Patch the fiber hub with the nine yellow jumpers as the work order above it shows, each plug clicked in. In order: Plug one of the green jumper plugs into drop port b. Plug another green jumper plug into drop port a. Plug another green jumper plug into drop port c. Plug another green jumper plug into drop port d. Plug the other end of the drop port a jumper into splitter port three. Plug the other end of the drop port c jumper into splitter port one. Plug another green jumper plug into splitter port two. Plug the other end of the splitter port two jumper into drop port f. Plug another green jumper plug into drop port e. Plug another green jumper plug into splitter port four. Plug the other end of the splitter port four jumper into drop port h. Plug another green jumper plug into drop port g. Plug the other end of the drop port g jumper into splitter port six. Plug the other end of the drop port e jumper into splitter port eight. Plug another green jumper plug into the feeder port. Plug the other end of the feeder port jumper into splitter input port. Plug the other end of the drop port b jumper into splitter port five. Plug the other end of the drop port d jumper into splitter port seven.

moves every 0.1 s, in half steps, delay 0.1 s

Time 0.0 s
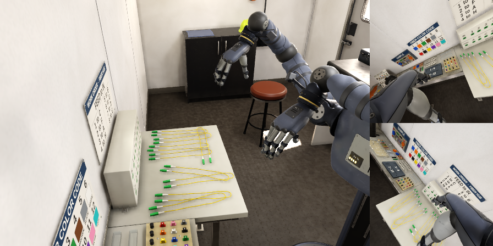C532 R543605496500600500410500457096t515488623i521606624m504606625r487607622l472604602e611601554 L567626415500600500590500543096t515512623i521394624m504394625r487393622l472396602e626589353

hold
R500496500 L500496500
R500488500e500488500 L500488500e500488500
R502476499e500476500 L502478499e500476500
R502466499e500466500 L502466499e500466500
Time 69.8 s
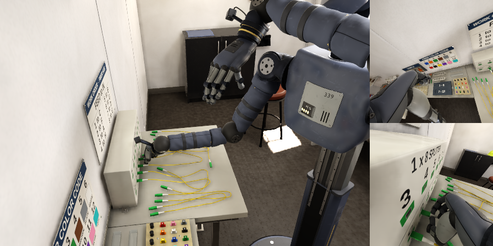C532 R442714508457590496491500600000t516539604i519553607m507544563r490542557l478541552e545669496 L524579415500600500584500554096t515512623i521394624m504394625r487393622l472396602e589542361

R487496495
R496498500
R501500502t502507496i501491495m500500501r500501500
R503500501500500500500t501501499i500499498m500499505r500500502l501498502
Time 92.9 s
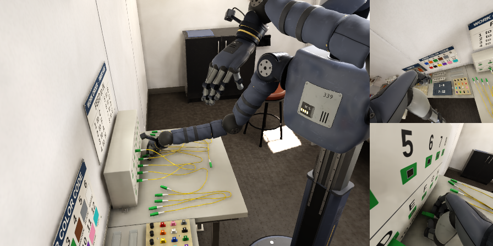C532 R442723527457590491481501598007t518531606i518563608m506543574r490540566l479539559e548667512 L523579414500600500584500554096t515512623i521394624m504394625r487393622l472396602e589542361

Rt500504500i500495500
Rt500503500i501495500
Ri501495500
Rt500499500i500499500
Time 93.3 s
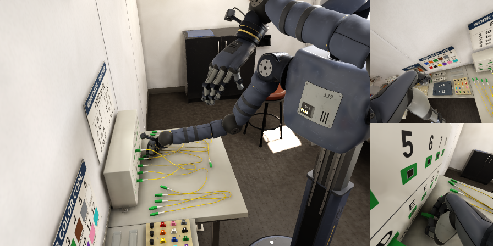C532 R442723527457590491481501598001t518535606i518558608m507543574r490540566l479539559e548667512 L523579414500600500584500554096t515512623i521394624m504394625r487393622l472396602e589542361

Rt500500499i500498498r500500499
R500500500t501504497i501496496m500500497r500500497l500500498
Rt501506496i501494496
Rm500500497r500500497l501500497
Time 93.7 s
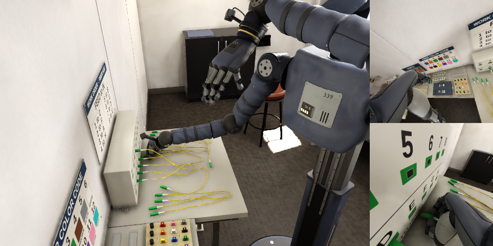C532 R442723527457590491481501598000t518535606i519556607m507543573r490540565l479539559e548667512 L523579414500600500584500554096t515512623i521394624m504394625r487393622l472396602e589542361

Rt500507497i501493497m500500497r500500497
Rm500500497r500500497l501501497
Rm500500497r500500497
Rm500500497r500500497l500500498
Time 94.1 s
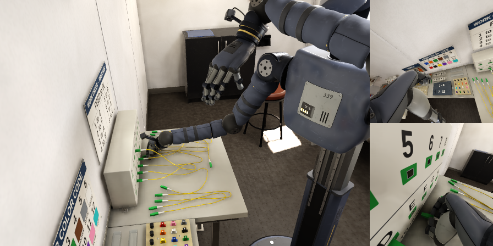C532 R442723527457590491481501598000t518535605i519556607m507543569r490540561l479539556e548667512 L523579414500600500584500554096t515512623i521394624m504394625r487393622l472396602e589542361

R507490501t501512494i502488493m500500497l500500498
R521474501t503518490i504483489m500500497r500501498
R529462502l500501498
R532456503t502519489i501482488m500501498r500501498
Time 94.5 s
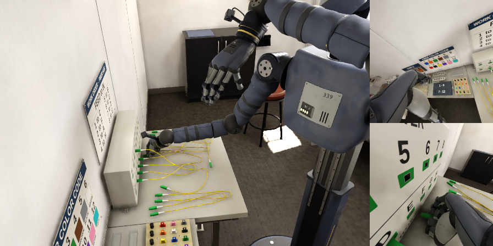C532 R444720527457590491482501598000t518536606i521555608m507543566r490540559l479540553e550668513 L523579414500600500584500554096t515512623i521394624m504394625r487393622l472396602e589542361

R528450503t503519489r499501498
R521446501i504482487m500501498l500501499
R514438498m500501499r499501499e509498515
R509428491502502499500e499496512
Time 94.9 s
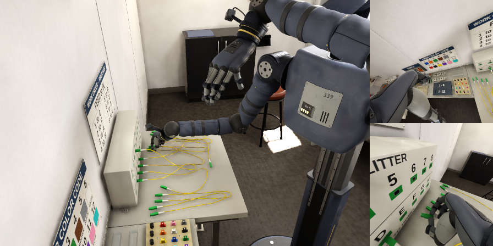C532 R450709528457590491481501598000t517536606i519556609m507544564r490541557l479541552e556669516 L523579414500600500584500554096t515512623i521394624m504394625r487393622l472396602e589542361

R514432469502504499500e497500495
R526446437503506501500t504519488r500502499e503510472
R536466411503508501500e508516455
R536482397502508499500e504516443
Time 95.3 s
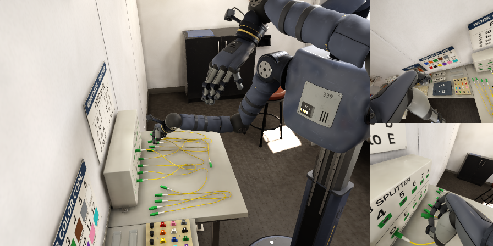C532 R454695521457590494484499599000t517536606i519556609m507545563r490542556l478541551e557670515 L523579415500600500584500554096t515512623i521394624m504394625r487393622l472396602e589542361

R530488393502508499500e496512435
R519488394503510501500e489506433
R506484400503510501500
R497480404502508499500
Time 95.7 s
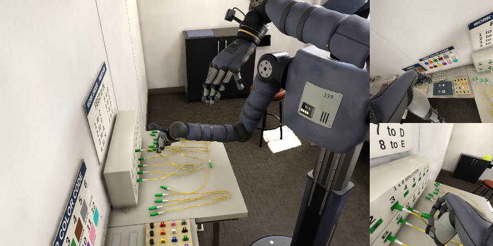C532 R461691498456590499491497600000t517536606i519556609m507545563r490543556l478541551e556673501 L523579414500600500584500554096t515512623i521394624m504394625r487393622l472396602e589542361

R492480411502506499500
R488484417502506499500
R483496435500506500500
R474510459
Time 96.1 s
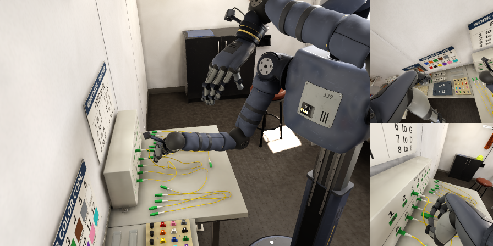C532 R459687478456590503497495600000t517536606i519556609m507545563r490543556l478541551e550670486 L523579414500600500584500554096t515512623i521394624m504394625r487393622l472396602e589542361

R477514480500500500500
hold
R498502501
hold
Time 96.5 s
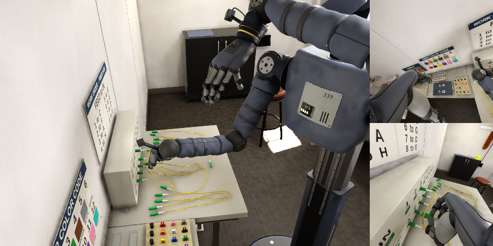C532 R455689472456590504498495600000t517536606i519556609m507545563r490543556l478541551e546668481 L523579414500600500584500554096t515512623i521394624m504394625r487393622l472396602e589542361

hold
R491500500
R481500498
R477500498
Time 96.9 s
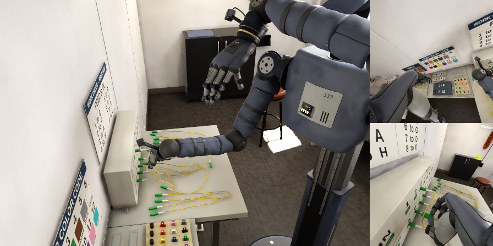C532 R454689472456590503498495600000t517536606i519556609m507545563r490543556l478541551e545668481 L523579414500600500584500554096t515512623i521394624m504394625r487393622l472396602e589542361

R475500498
R477500498
R479498499
R488498499i504481486
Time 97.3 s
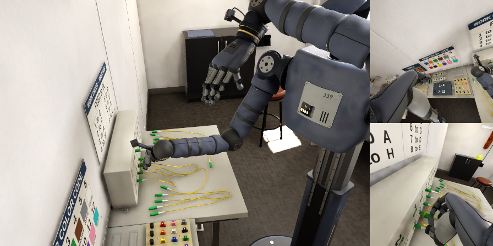C532 R449689472456590503498495600000t517536606i519556609m507545563r490543556l478541551e541666479 L523579414500600500584500554096t515512623i521394624m504394625r487393622l472396602e589542361

hold
hold
hold
R496500500
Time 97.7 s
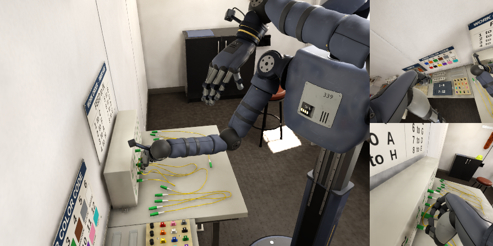C532 R447689472456590503498495600000t517536606i519556609m507545563r490543556l478541551e540665479 L523579414500600500584500554096t515512623i521394624m504394625r487393622l472396602e589542361

R493500499
R491500500
R491500500
R493500499
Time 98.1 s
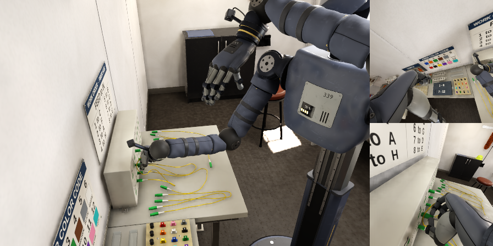C532 R446689472456590503498495600000t517536606i519556609m507545563r490543556l478541551e539664478 L523579414500600500584500554096t515512623i521394624m504394625r487393622l472396602e589542361

R493500499
R493498499
R491498500
R491500500
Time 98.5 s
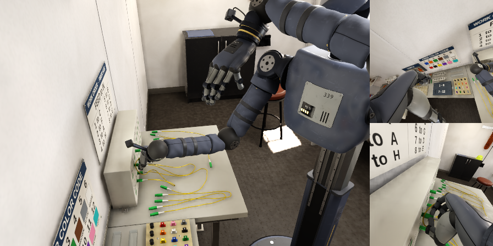C532 R445689472456590503498495600000t517536606i519556609m507545563r490543556l478541551e538663478 L523579414500600500584500554096t515512623i521394624m504394625r487393622l472396602e589542361

hold
hold
hold
R500500500t503518490i504483488m500500501r500500501
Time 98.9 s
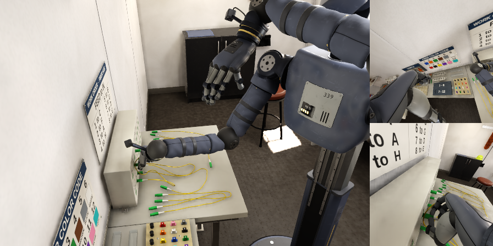C532 R444689472456590503498495600000t517536606i519556609m507545563r490543556l478541551e537663478 L523579415500600500584500554096t515512623i521394624m504394625r487393622l472396602e589542361

R503500501t502510494i502491493m500499505r500498504l500499501e499502507
Rt501501499i500501498m500498508r500498507l501498506
R504502500t500497500i499505499m500500506r500498508l501498505
R507502501497496499500t500496501i498506500m500500506l500499504
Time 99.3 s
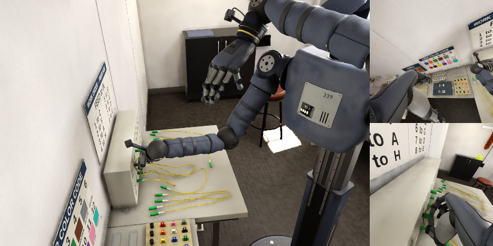C532 R444689472456590503498495600000t518536606i520557608m507543569r490541561l479540554e537663479 L523579414500600500584500554096t515512623i521394624m504394625r487393622l472396602e589542361

R512504501496492500500i498505500m500500505r500499503l500500502
R513506500494490501500i499502500m500500502r500500502l500500502
R513508500494492501500t500500499m499500502
R509506500496494500500t500501500i500499500r500500501l500500502
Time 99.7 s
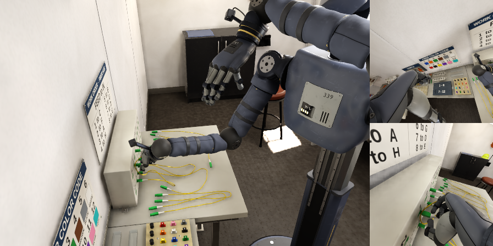C532 R447690472456590497492499600006t518532607i518562608m507544574r490540565l478539558e540665481 L523579414500600500584500554096t515512623i521394624m504394625r487393622l472396602e589542361

Rm500500501
Rl501500501
Rt500503500i501496500
Rt500504500i501495500
Ri501495500
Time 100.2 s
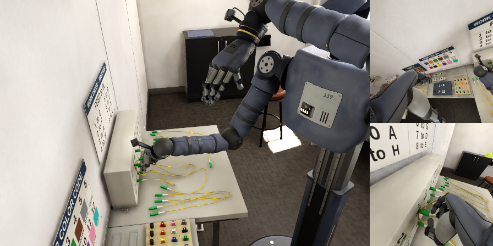C532 R448691471456590496491500600004t518533607i518561608m507544574r490540566l479539559e542667482 L523579414500600500584500554096t515512623i521394624m504394625r487393622l472396602e589542361

Ri500495500
Ri500495500
Rt500501500i500500499
Rt500500498i500498498m500500499
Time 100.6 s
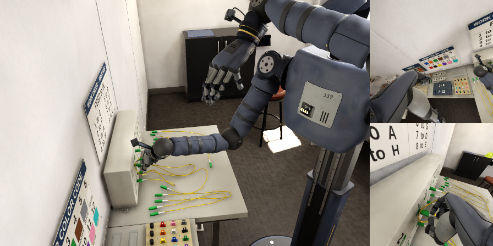C532 R448691472456590496491500600000t518537607i519555609m507544574r490540566l479539559e542667482 L523579415500600500584500554096t515512623i521394624m504394625r487393622l472396602e589542361

Rt501505496i502494496m500500497r500500497l500500498
Rt501509494i502489494
Rm500500497r500500497l501500497
R500498500t501510495i501490494m500500497r500500497
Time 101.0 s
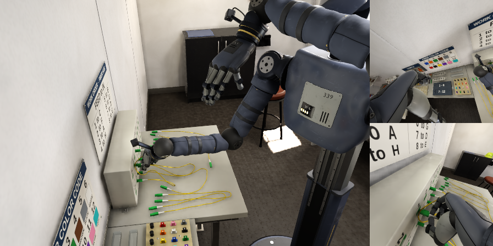C532 R448691472456590496491500600000t518537605i520554607m507544572r490540564l479539558e542667482 L523579414500600500584500554096t515512623i521394624m504394625r487393622l472396602e589542361

R497498499i502490495m500500497r500500497l501501498
R493498499m500500497r500500497l500500498
R490498498m500500497r500500497l500500498
R485498496
